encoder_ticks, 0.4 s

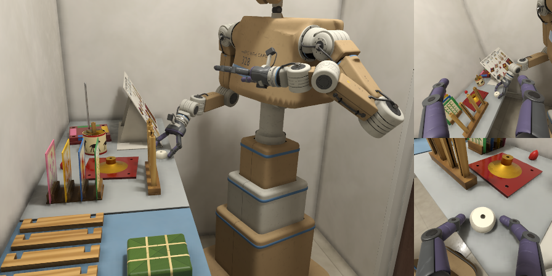R joints -9 11 -13 107 -18 -40 102, 421 -163 799, 71 34 -62, 43 -90 0, 64, tips 0 -41 146, 0 39 147. L joints 1 52 12 142 -47 17 143, 307 143 1150, 32 -95 -7, -90 -27 -35, 126, tips 0 75 146, 0 -74 147. Torso joints 529. Base. Camera 995 1124 1341, -49 -81 -32, -86 51 2
1943,2178,1902,3264,1842,1593,3211,64,0,-41,146,0,39,147,2060,2635,2188,3669,1517,2239,3677,126,0,75,146,0,-74,147,529,0,0,2048

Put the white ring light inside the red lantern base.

1941,2179,1904,3271,1839,1588,3214,69,0,-43,146,0,43,147,2060,2635,2188,3669,1517,2239,3677,126,0,75,146,0,-74,147,529,0,0,2048
